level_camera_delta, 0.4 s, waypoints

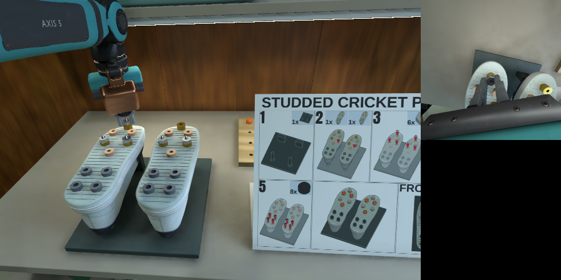R -222 317 583, 0 100 0, 93 0 36, 17. Base. Camera 478, -3 55 83, 100 5 0

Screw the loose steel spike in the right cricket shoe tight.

R500500500500518500494 B500500500
